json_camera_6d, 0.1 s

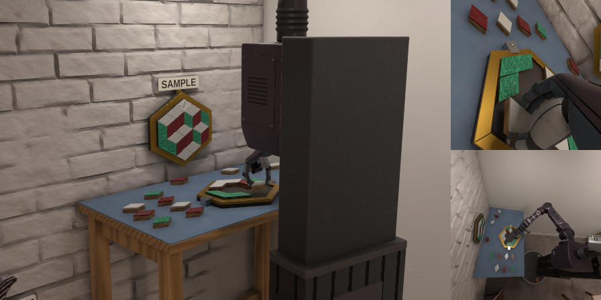R 99 95 1615, 13 98 17, -95 7 31, 32, tips 13 15 105, 20 60 105, 5 60 105, -8 34 50, -18 34 46. Base. Camera 494, 0 -98 -21
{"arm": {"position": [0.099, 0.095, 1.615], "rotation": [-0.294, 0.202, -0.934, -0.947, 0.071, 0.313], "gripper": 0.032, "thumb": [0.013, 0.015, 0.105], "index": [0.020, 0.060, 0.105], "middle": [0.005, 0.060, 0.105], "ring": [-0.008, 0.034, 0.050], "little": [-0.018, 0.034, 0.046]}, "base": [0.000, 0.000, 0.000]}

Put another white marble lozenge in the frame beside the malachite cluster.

{"arm": {"position": [0.098, 0.111, 1.618], "rotation": [-0.281, 0.213, -0.936, -0.949, 0.083, 0.304], "gripper": 0.017, "thumb": [0.013, 0.022, 0.104], "index": [0.020, 0.056, 0.105], "middle": [0.005, 0.058, 0.105], "ring": [-0.009, 0.034, 0.051], "little": [-0.018, 0.034, 0.046]}, "base": [0.000, 0.000, 0.000]}
